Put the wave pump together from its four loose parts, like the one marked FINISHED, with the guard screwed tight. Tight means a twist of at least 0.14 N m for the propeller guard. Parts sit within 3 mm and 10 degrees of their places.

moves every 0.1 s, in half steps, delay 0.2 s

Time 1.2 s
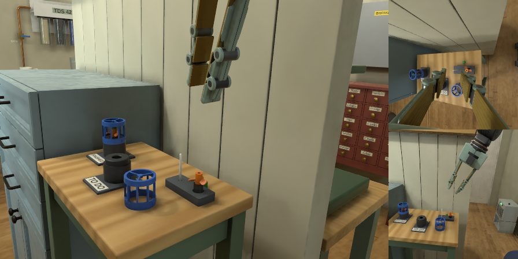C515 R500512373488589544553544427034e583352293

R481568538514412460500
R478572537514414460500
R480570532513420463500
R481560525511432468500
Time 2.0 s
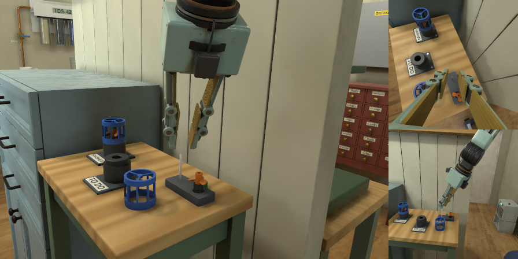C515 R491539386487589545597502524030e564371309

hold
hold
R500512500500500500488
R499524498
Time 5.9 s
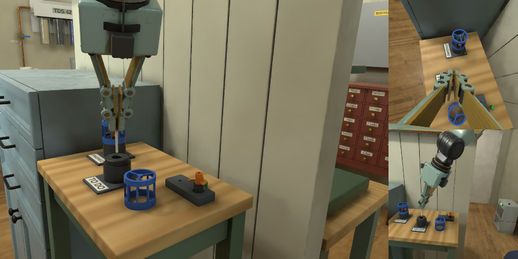C515 R457532392484588544594500533003e551383310

R500514500
R498526501
R499536503
R500534500
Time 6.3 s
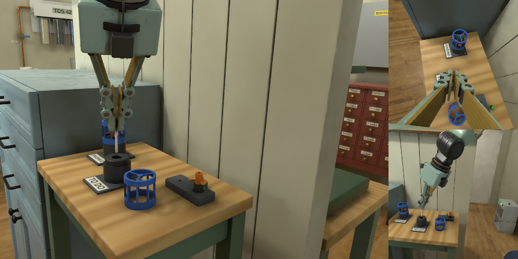C515 R457533392484589544594500533003e550384311

R500532500
R500526500
R500522500
R502518499
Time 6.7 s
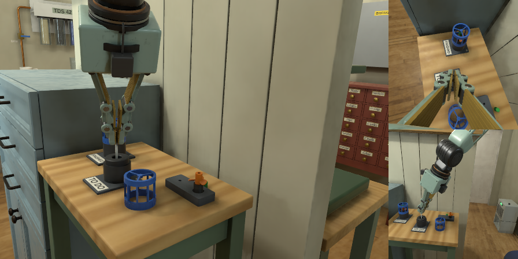C515 R457540392484589544594500533003e547388312

R500516500
R500512500
R500510500
hold
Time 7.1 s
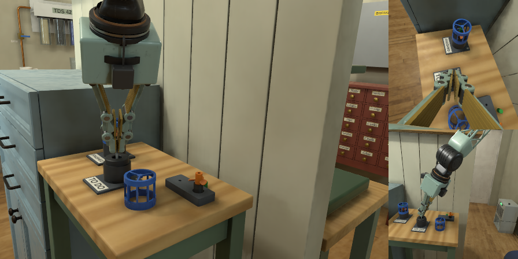C515 R457545392484588544594500533003e546390313

R500502500
hold
hold
R500504500500500500530
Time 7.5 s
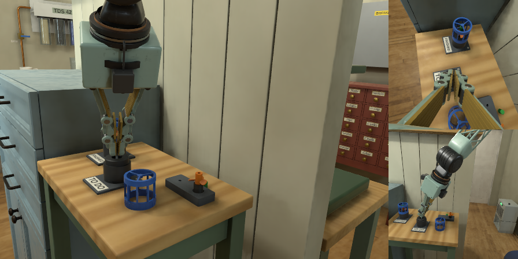C515 R457546392484588544594500533003e546390313

hold
hold
R500502500
hold
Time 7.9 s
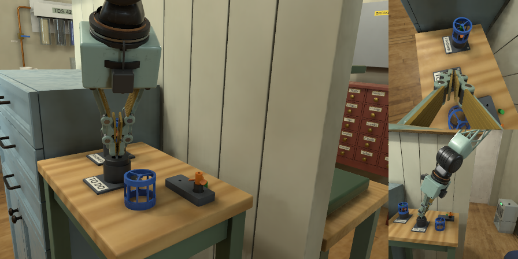C515 R457546392484588544594500533005e545390313

hold
R500492500
R500474500
R511452495500498500500
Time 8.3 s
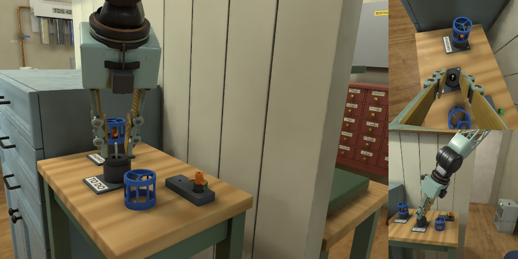C515 R457546392484588544594500533036e545391313

R528436489
R553440481499496498500
R580458473499494498500
R599480466497494499500
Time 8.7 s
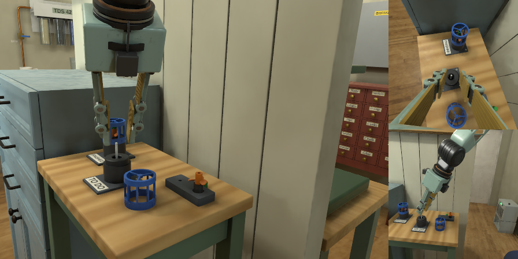C515 R460537391484588544594500534036e550384311

R604494463497496499500
R604506463496496497500
R602520463497494495500
R589534469497496495500
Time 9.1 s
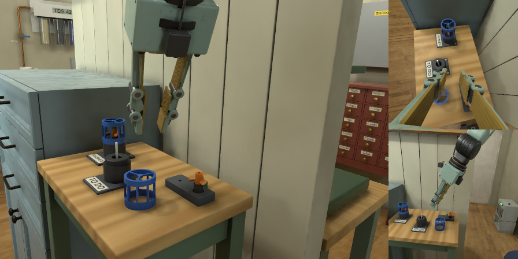C515 R479531384481588543592501539036e563370307

R569552478496498497500
R545556487496498497500
R523548491
R508534494498500496500
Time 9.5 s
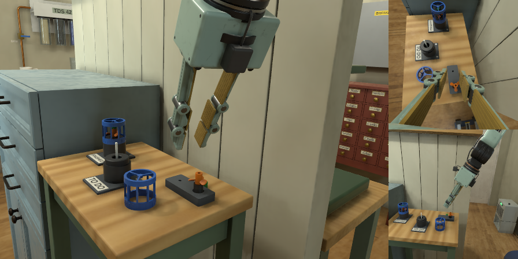C515 R497537378479588542591501542036e570365307

hold
hold
R502500499
hold
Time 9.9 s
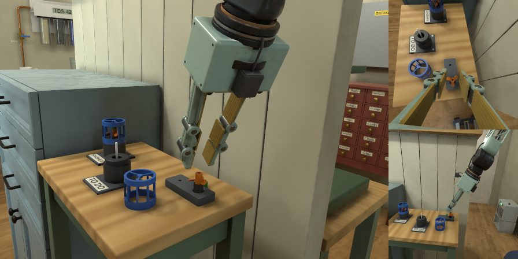C515 R500544377480589541590500543036e567368309

hold
R500512500500500500487
R500524500
R500528500
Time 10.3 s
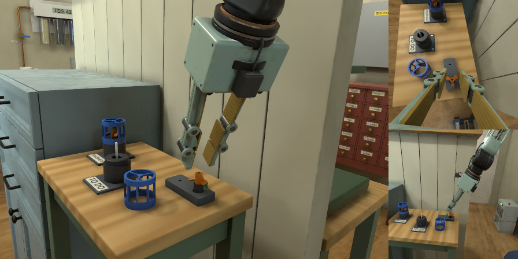C515 R500544377480589541590500543036e567368309

R500522500
R500512500
hold
hold
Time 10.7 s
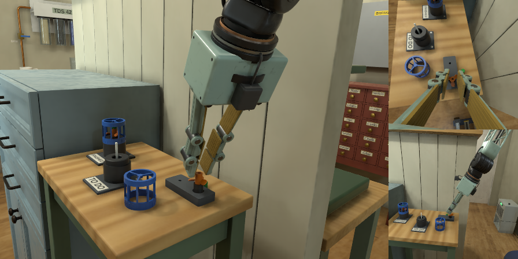C515 R500549377480589541590500543023e565371311

hold
hold
R500500500500500500477
hold
hold
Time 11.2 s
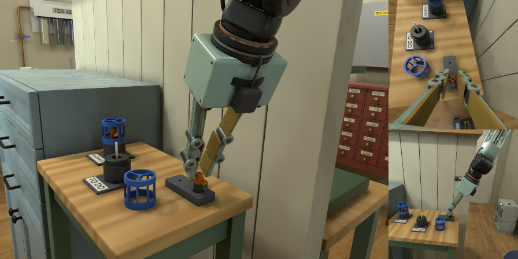C515 R500550377480589541590500543023e564371311

hold
hold
hold
R500492500
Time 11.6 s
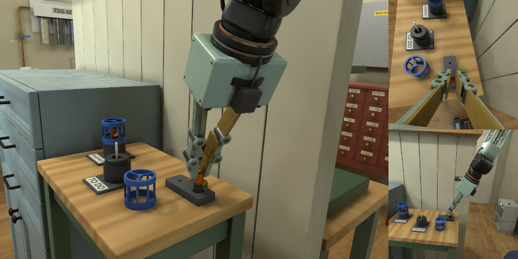C515 R500550377480589541590500543012e564371311

R500480500
R502466499
R500460500
R496450502
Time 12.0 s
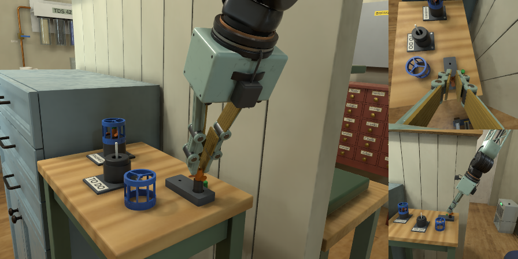C515 R500547377480589541590500543012e565370310

R487438506
R474430510499502498500
R448434521499504498500
R425446529500504500500
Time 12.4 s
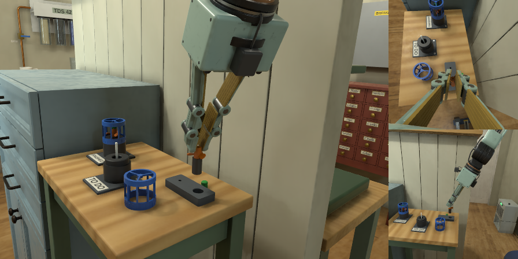C515 R498535378480589541590500543012e571364307

R408464535
R400480541503502501500
R397492545504502503500
R401500543504502505500
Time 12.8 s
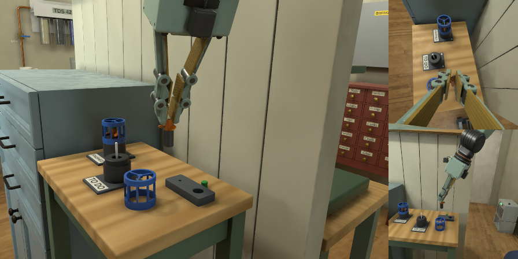C515 R482525383483590540591500541012e569365305

R412502538504502505500
R426504531
R451508523504500505500
R474510515
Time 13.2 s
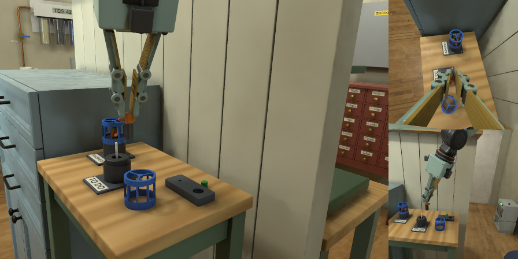C515 R461525391484590540592499538012e557376309

R492508506
hold
hold
hold
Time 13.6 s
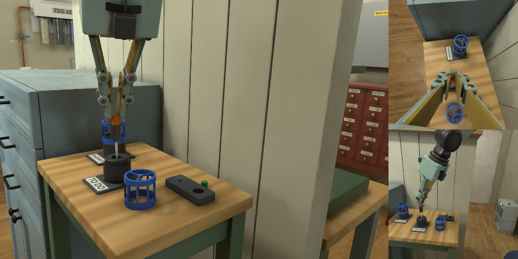C515 R456526394483589541592500538012e553381311

R501504502
R499508503
R498512501
R500514500
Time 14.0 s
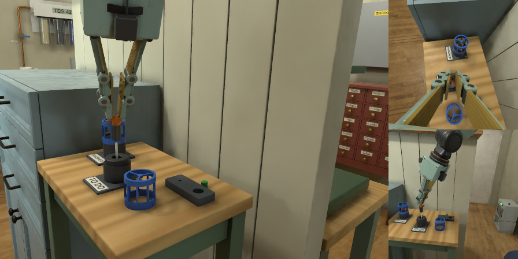C515 R456527394482589541592500539012e553381311

R500516500
R500520500
R500526500
R500528500
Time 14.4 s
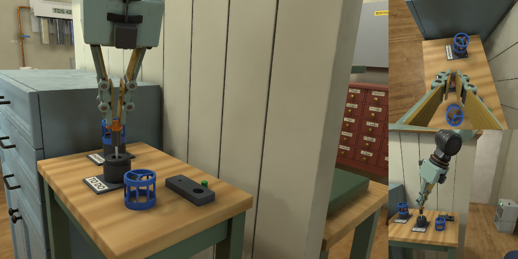C515 R456530394483589541592500538012e552383312

R502528499
R502528499
R500528500
R500530500
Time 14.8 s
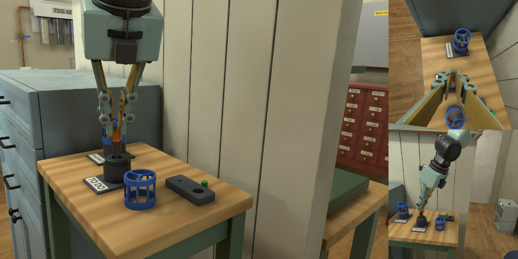C515 R456536394483589541592500538012e550385313

R500528500
R500524500
R500516500
R500508500
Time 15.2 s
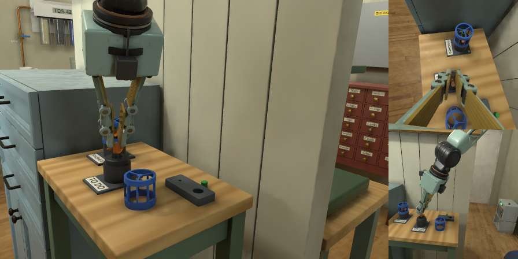C515 R456542394483589541592500538012e548388314

hold
hold
R500504500500500500524
hold
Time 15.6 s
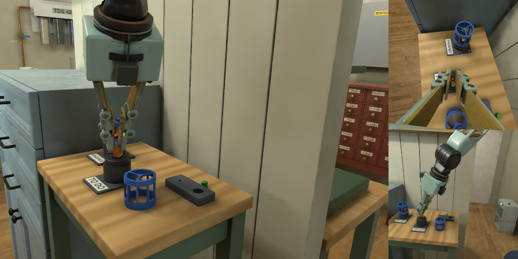C515 R456544394482589542592500538012e547389315

hold
hold
hold
hold
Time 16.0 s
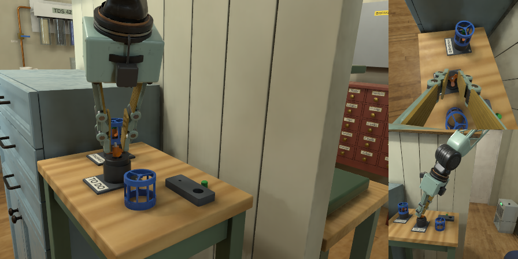C515 R456544394482589542592500538032e547390315

R500490500
R500472500
R508460498499508498500
R521458497497520499500
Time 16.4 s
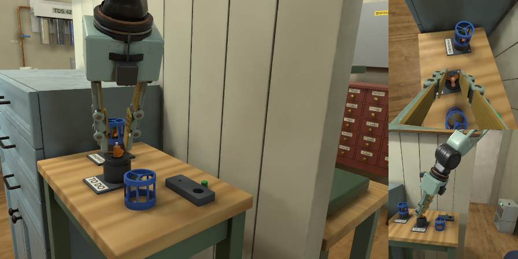C515 R456543394482589542592500538037e547389315

R536466496497530499500
R551476496497536499500
R561488493497538499500
R565494493497538499500
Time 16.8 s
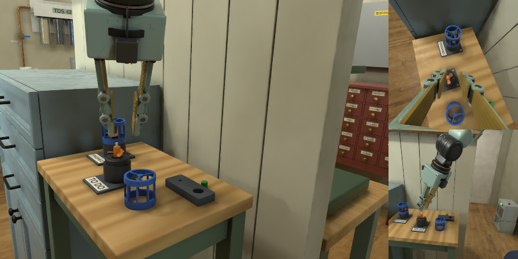C515 R461535393487590543596501527037e550384312

R565496493497538499500
R565500493496538497500
R565504493496540497500
R565506493496540497500
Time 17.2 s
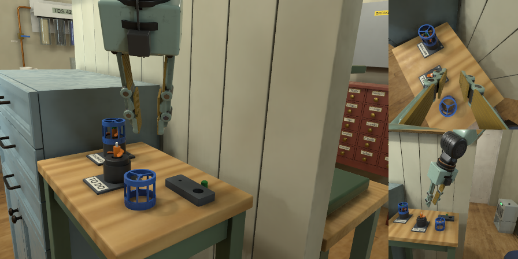C515 R475533392499590543600503496037e554380311

R565510493496538497500
R564516494496538497500
R560524491496538497500
R554534492496538497500
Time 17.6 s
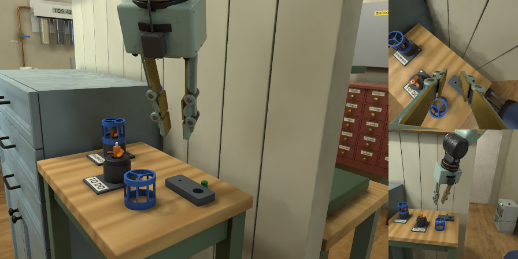C515 R489534390510591539595503468037e556379312

R547544495496540497500
R536552496495540498500
R525556497495536498500
R516552497496530497500
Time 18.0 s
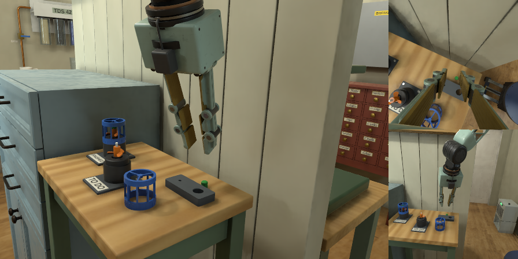C515 R500542389520592533582502443037e555381315

R508544498497522499500
R502532499500514500500
R502520499500506500500
hold
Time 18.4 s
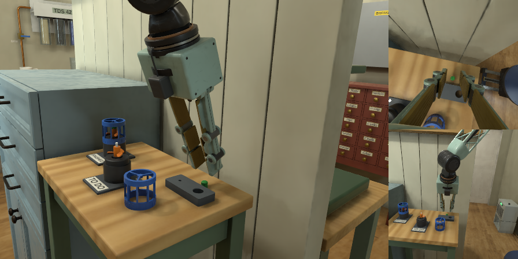C515 R503552389527593526569500427037e551390321

R501502502
hold
hold
R502514499500500500488
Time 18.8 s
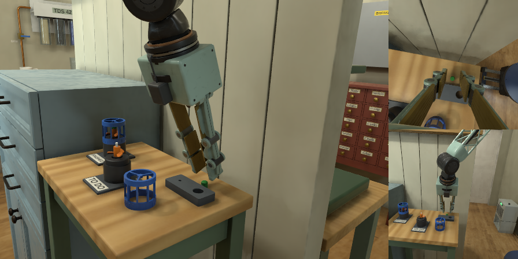C515 R503554389528593525568500426037e549392322

R502526499
R500532500
R500524500
R498512501
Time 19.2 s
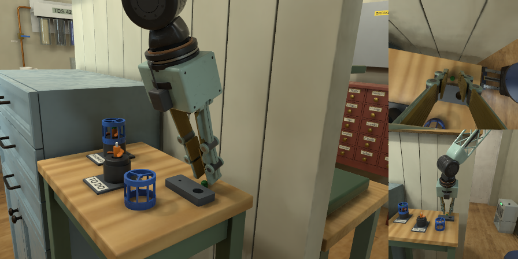C515 R503558389528593525568500426025e548394322

hold
R500500500
hold
R500500500500500500476
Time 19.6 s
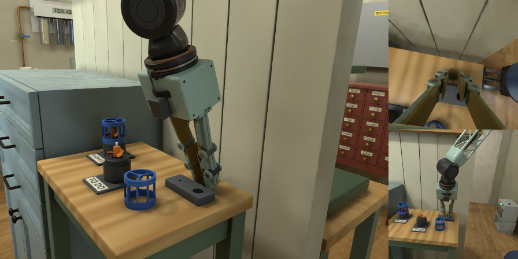C515 R503560389528593525568500426025e547396323

hold
hold
hold
hold
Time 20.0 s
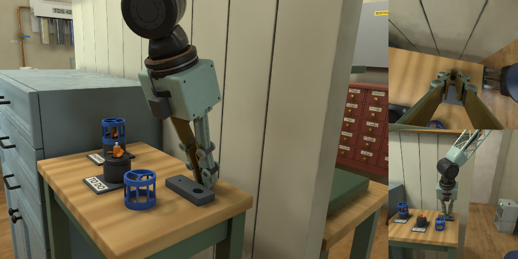C515 R503560389528593525568500426013e547396323

hold
R500498500
R500486500
R500472500
R498454501500492500500
